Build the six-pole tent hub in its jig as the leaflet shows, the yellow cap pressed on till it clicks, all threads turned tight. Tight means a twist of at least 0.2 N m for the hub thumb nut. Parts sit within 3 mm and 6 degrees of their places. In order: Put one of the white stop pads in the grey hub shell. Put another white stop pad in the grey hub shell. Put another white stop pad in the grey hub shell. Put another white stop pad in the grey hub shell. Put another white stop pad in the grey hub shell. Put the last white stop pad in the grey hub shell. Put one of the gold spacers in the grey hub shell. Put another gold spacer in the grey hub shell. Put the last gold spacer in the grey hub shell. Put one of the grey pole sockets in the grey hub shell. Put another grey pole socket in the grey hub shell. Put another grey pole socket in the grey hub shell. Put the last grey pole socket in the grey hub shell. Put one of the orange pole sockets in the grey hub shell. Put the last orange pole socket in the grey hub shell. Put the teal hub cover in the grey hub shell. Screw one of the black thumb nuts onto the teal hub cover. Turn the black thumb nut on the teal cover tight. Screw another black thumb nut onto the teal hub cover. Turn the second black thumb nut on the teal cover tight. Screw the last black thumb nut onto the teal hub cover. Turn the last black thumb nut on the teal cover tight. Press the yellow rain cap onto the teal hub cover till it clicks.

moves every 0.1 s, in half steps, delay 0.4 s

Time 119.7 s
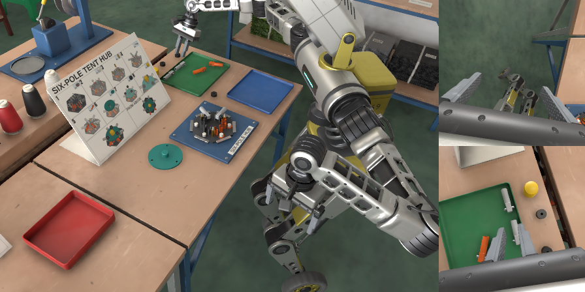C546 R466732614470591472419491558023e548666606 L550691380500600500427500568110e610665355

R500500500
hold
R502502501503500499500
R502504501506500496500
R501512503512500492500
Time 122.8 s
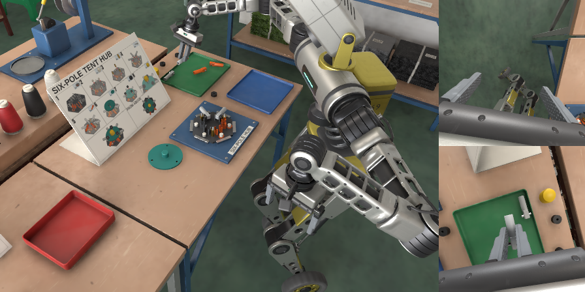C546 R472725593476596483419490557015e557663609 L550692380500600500427500568110e610665355

R525500398
R525500398498498499500
R525500398498498499500e466494489 Le498500499
R525500400
R525500400500498500500
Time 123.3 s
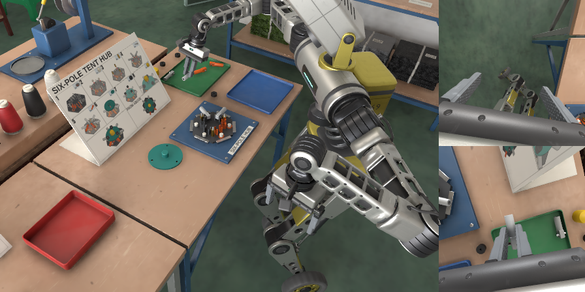C546 R479726565476596483418489556015e555664608 L550692380500600500427500568110e610665355

R527502399
R525500398500498500500e437498469
R525500400e432496460
R525498400500498500500e429496450
R527498399498496499500e430498444
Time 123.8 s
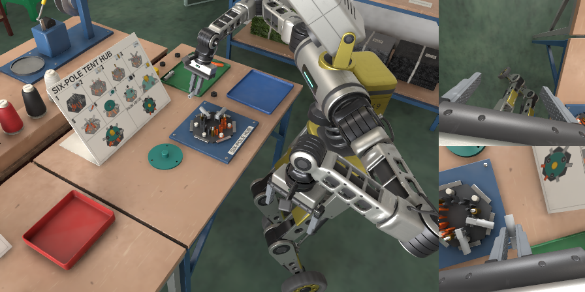C546 R487726537477596482417490554015e543663603 L550692380500600500427500568110e610665355

R526502403e431500436
R522520418
R515536439
R509536467
R503528488
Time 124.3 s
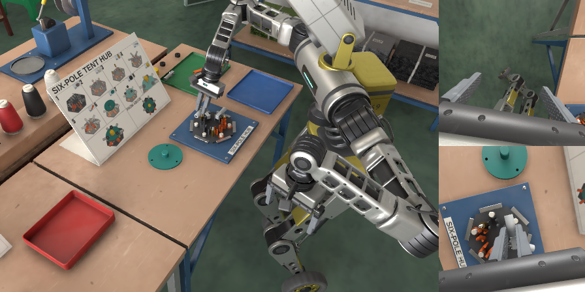C546 R494726507477596482415490552015e524663589 L549691380500600500427500568110e610666355

R501516498
hold
hold
hold
R499506502500496500500
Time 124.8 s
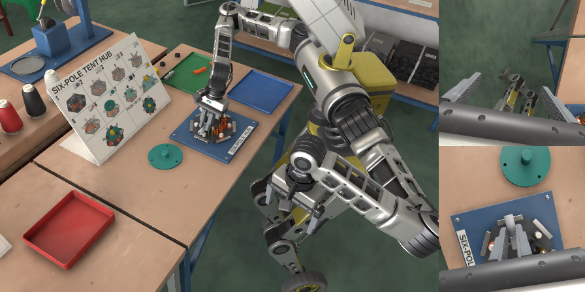C546 R496734501477596481415490552015e518667581 L549692380500600500427500568110e610666355

R499510502499494502500
R500514500
R500516500
R500516500
R500516500
hold
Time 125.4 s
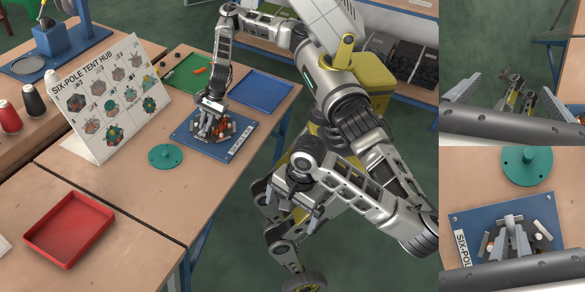C546 R496735501477595480414490550015e519668582 L550692380500600500427500568110e610666355

hold
hold
R500494500
R500484500
R500476500
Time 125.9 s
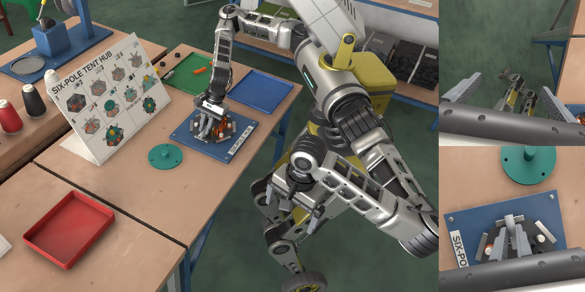C546 R496738501477595480414490550015e519669582 L550692380500600500427500568110e610666355

R502478501
R500486500
hold
hold
hold
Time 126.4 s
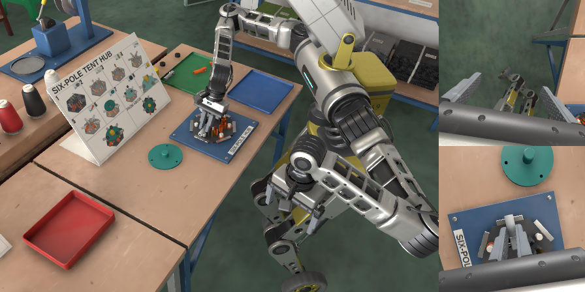C546 R496734501477595480414490550015e519667582 L550692380500600500427500568110e610666355

R500506500
R500512500498500499500
R500516500
R498516499
R500516500
R500514500
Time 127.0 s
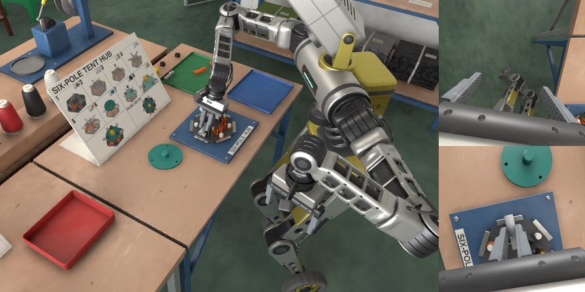C546 R496735501477595480414490550015e519668582 L550692380500600500427500568110e610666355

R500508500
hold
hold
R500504500500500500512
hold
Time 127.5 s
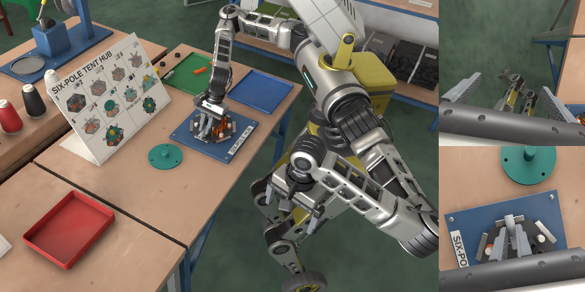C546 R496738501477595480414490550015e519669582 L550691380500600500427500568110e610666355

hold
hold
R500490500e499488502
R500472500
R495454513501500498496
R486442535
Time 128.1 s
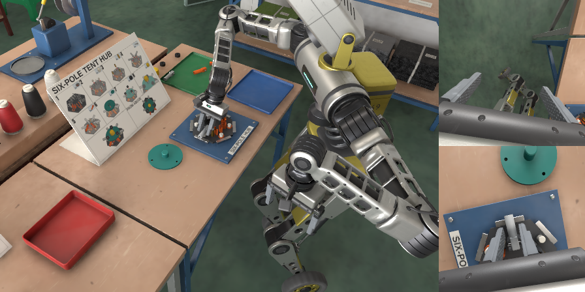C546 R496738501477595480414490550027e519670582 L550692380500600500427500568110e610666355

R476452561504500495500
R465478583507500494500
R460496596507500494500
R458502600507500494500
R458502600507500494500e537494532
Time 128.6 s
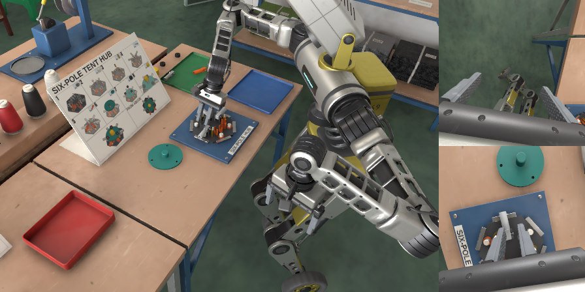C546 R493727509479596481414491550023e523663588 L550691380500600500427500568110e610666355

R459502598507500492500e531494525
R459500598507500492500e524498520
R459500598507502494500e520500514
R458500600507502494500e513498510
R458500600507500494500e507500505
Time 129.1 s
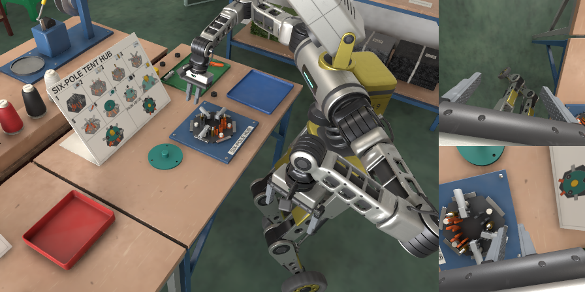C546 R482727535485598487413494550023e535662598 L550691380500600500427500568110e610665355

R461502599507500494500e499500502
R461502599507502494500e493500495
R459500598507502492500e485500490
R459500598507500492500e475500486
R459500598507500494500e471502482
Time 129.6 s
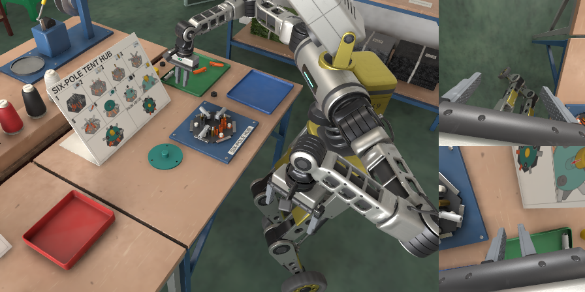C546 R470727562492599492413497550023e538662600 L550692380500600500427500568110e610665355

R459502598507500494500e463504474
R466518581507500494500e461508467
R477542553
R487552527504500500500
R496544511
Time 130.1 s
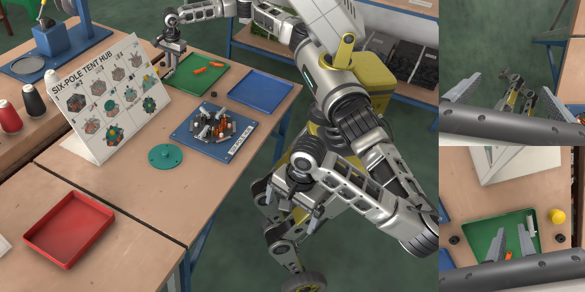C546 R459727590499600498414500551023e531663595 L550692380500600500427500568110e610666355

R497526501
hold
R500502500
hold
R500500500
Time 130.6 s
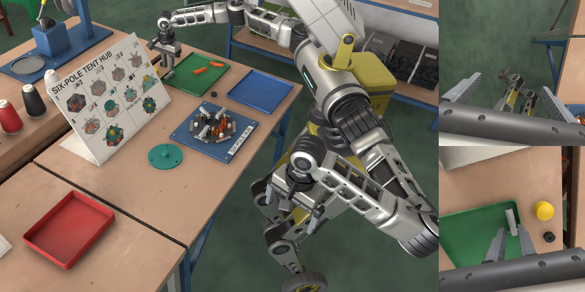C546 R456737597500600500414500551023e526667590 L549691380500600500427500568110e610666355

R499506497
R498518495
R500528496
R501530498
R501524498
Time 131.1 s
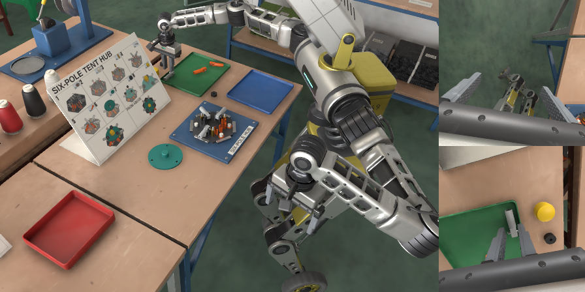C546 R456738597500600500414500551023e526667590 L550692380500600500427500568110e610666355

R503514497
R504504495
R508500497
R508500497
R505502498
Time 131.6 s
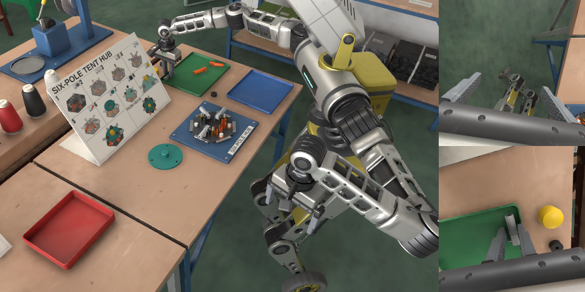C546 R456744596500600500414500551023e525670589 L549692380500600500427500568110e610666355

R503506499
R503510499498500499500
R502512501
R502516501
R498508499
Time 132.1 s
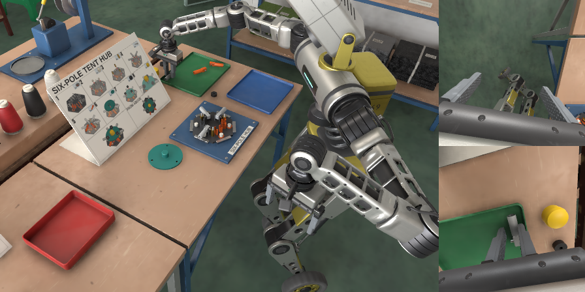C546 R457744595500600501414500551023e527670591 L550692380500600500427500568110e610666355

hold
hold
hold
R500500500500500500477
hold
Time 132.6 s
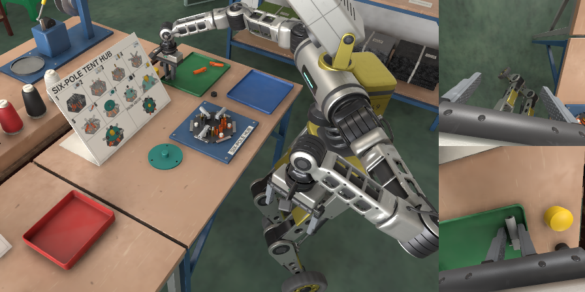C546 R457747595500600500414500551023e526671590 L550692380500600500427500568110e610666355

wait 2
R500490500
R500472500
R500446500
R500420500
R507418481500508500500
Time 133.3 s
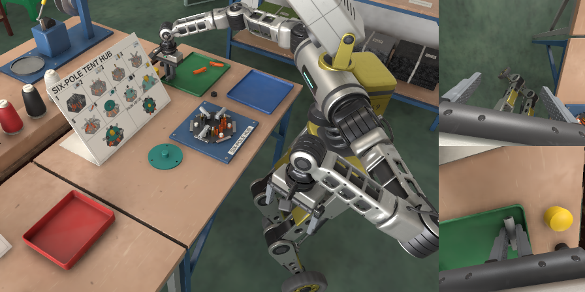C546 R457746595500600500414500551015e526670590 L549692380500600500427500568110e610666355

R520436450500520500500
R528462423501528498500
R534484408501534498500
R537496401498536499500e510490506
R538500399498538499500e502488501
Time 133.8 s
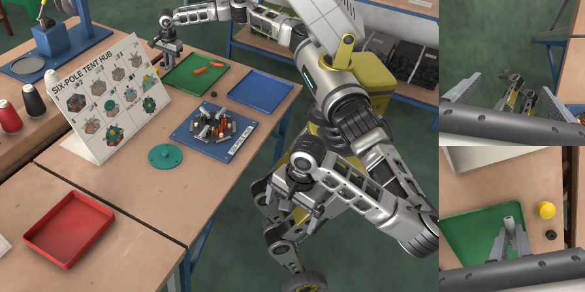C546 R458729592500600500416500555015e531663595 L550692380500600500427500568110e610666355

R538502399498538499500
R536502398498538499500
R536500398498538499500
R538500399500538500500
R538500399500538500500
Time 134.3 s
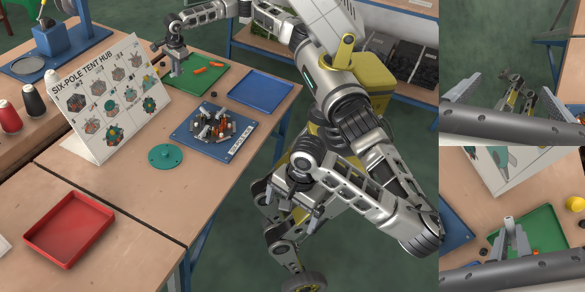C546 R468726567500600500438500579015e533661597 L550692380500600500427500568110e610666355

R538500399498538499500
R537500401498538499500
R537500401500538500500e459490456
R533512412501534498500e460494454
R525528432498526499500
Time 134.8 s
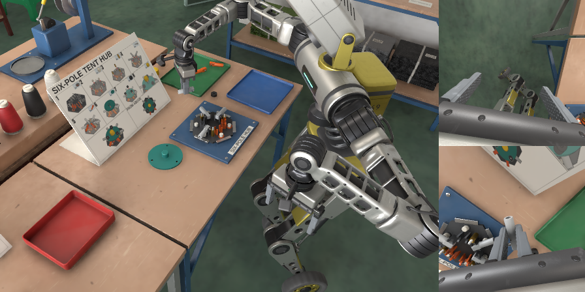C546 R479726539500600500469500595015e526661591 L550692380500600500427500568110e610666355

R516540459498516499500
R507536483
R500524496500502500500
hold
R500502500
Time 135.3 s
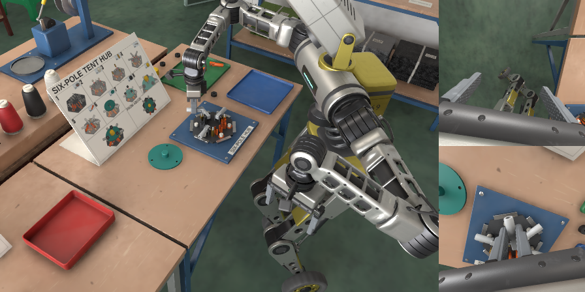C546 R487730516500600500498500600015e517662580 L549692380500600500427500568110e610666355

hold
hold
R499506502
R499512502
R499516502
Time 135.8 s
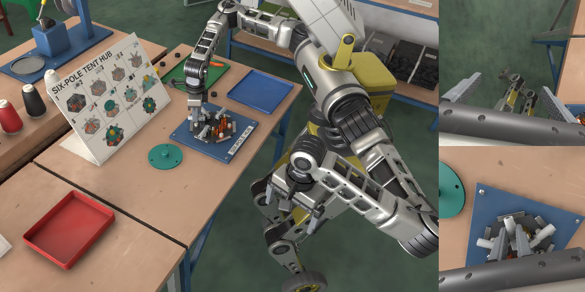C546 R488734515500600500500500600015e517663579 L550692380500600500427500568110e610666355

R500516500
R500514500
R500512500
R500508500
hold
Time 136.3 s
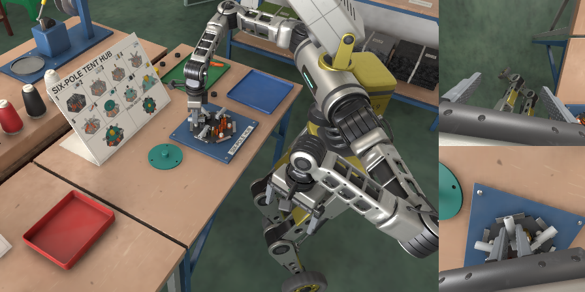C546 R488738515500600500500500600015e516664579 L550692380500600500427500568110e610666355

hold
hold
R500500500500500500512
hold
hold
hold
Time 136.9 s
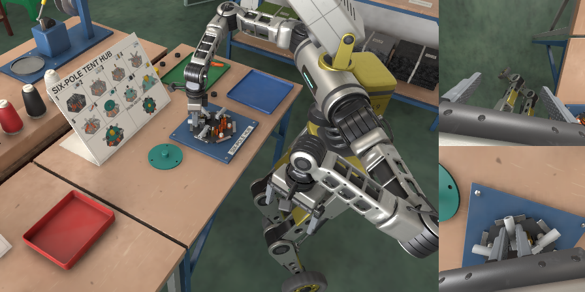C546 R488739515500600500500500600015e516665579 L550692380500600500427500568110e610666355

R500490500
R500472500
R499452513500498500503
R499440534500494500500
R501448563500488500500
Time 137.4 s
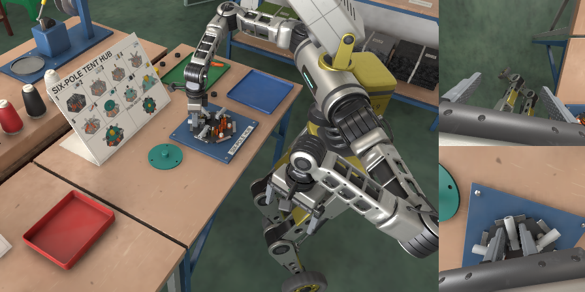C546 R488739515500600500500500600027e516665579 L549692380500600500427500568110e610666355

R501476589500484500500
R500496603500482500500
R500500608500480500500
R500500608500480500500e566498550
R500500608500482500500
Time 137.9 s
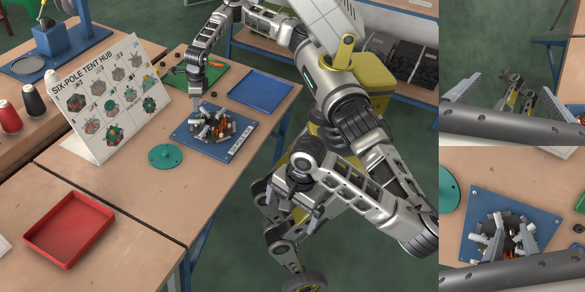C546 R488727528500600500492500600030e525661589 L550692380500600500427500568110e610666355

R500500608502482501500
R502502608503480499500
R500500608501480498500
R501500606500480500500
R500500608502480501500
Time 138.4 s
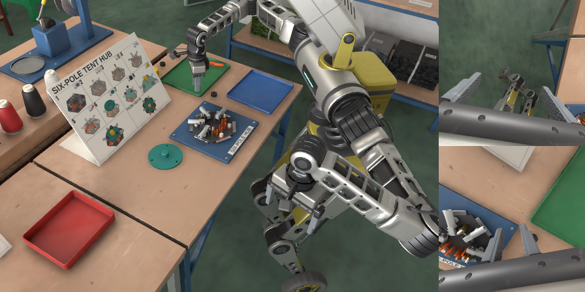C546 R488727558499600499474500597030e543661603 L550692380500600500427500568110e610666355

R500500608502480501500
R501502606500482500500
R501502606500482500500
R501516591502484501500
R502542561502488501500
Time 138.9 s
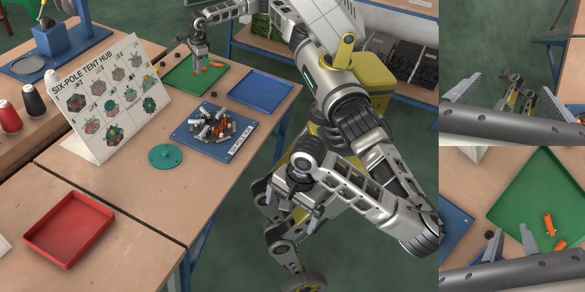C546 R488727587500600500457500590030e556663609 L550692380500600500427500568110e610666355

R500552532
R498542510
R500526500500498500500
hold
R500502500
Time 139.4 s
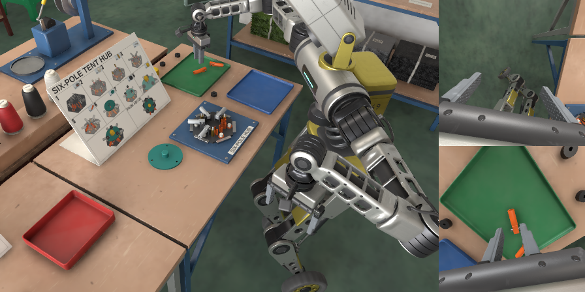C546 R488734608500600500446500584030e558664609 L550692380500600500427500568110e610666355

hold
hold
R500516500
R501532498
R503538499502500501500
R503534499
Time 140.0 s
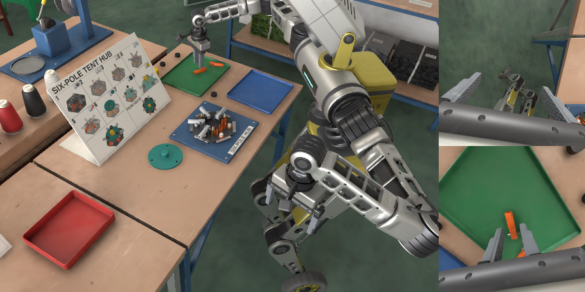C546 R488738608500600500446500584030e557664609 L550692380500600500427500568110e610666355

R501524498
R498514499
R500506500
hold
R502500501500500500470
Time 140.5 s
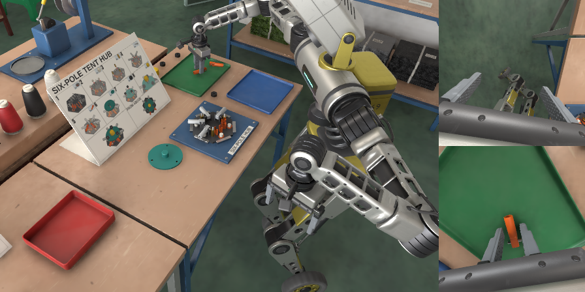C546 R488746607500600500446500584030e556665608 L550692380500600500427500568110e610666355

R500500500
hold
hold
R500496500
R500480500
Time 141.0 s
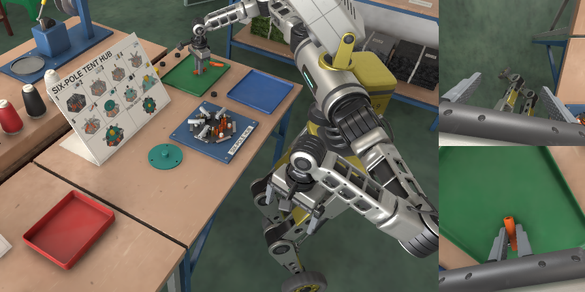C546 R488747607500600500446500584015e555665608 L550692380500600500427500568110e610666355

R500458500
R500430500
R501414492501498498500
R508426464501486498500
R515452435500474500500
R520476418500466500500
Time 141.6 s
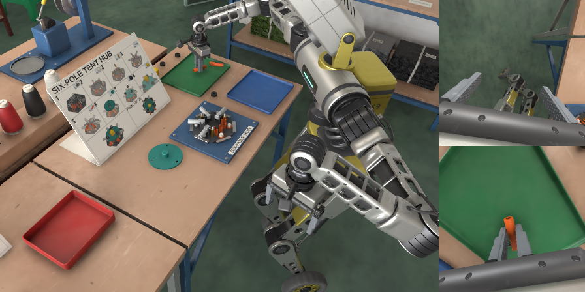C546 R488740607500600500446499584015e558664609 L549692380500600500427500568110e610666355

R521492409499462497500
R520500407499462497500
R520502407498462499500
R520500407498462499500
R520500407500462500500
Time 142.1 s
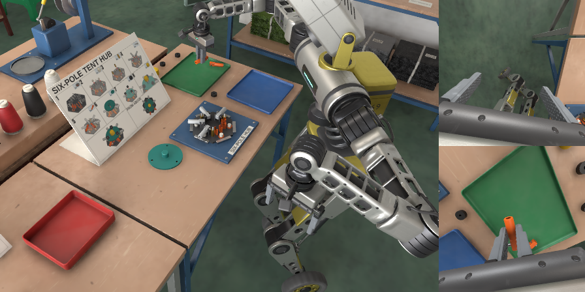C546 R492726593499600501429499571015e561663610 L550692380500600500427500568110e610666355

R520500407500462500500e466494489 Le501500498
R522500407498462499500e458490486 Le501500498
R520500407498462499500
R520502407500462500500
R522500407500462500500
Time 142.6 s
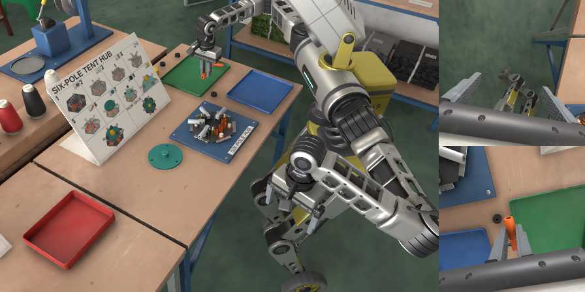C546 R497726567500600501409499541015e555663608 L549692380500600500427500568110e610666355

R522500407498462499500e437492464 Le501500498
R520500407498462499500e432486456
R520498407500464500500e428492448
R520500407500464500500e430496444
R522500407498462499500e433496437
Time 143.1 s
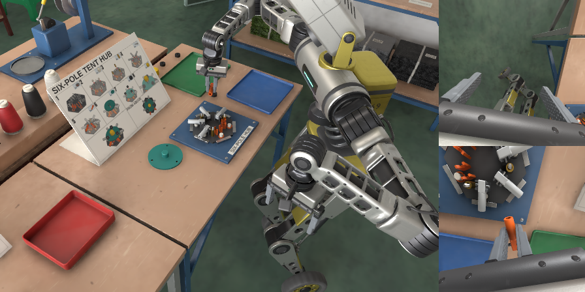C546 R504726539500600501400500502015e539661601 L550692380500600500427500568110e610666355

R522500407498462499500e436496429
R519504409498462499500
R515518424500468500500
R513534445500478500500
R507540471498488499500
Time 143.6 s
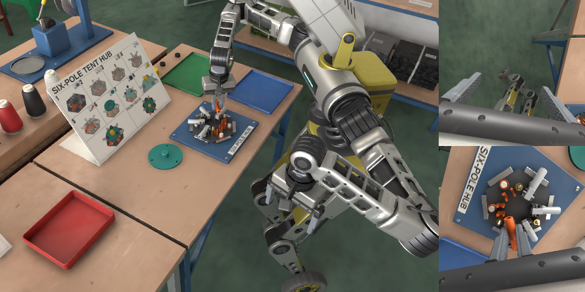C546 R509726516500600501405500470015e520659584 L550692380500600500427500568110e610666355

R502532490
R500518500
hold
hold
hold
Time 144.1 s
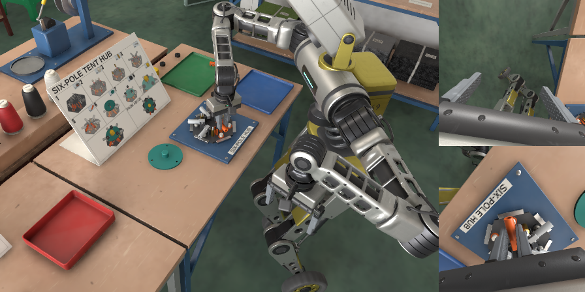C546 R512734501500600500413500450015e512664571 L549692380500600500427500568110e610666355

R500506500
R500512500498500499500
R500516500
R500516500
R500516500
R498514499
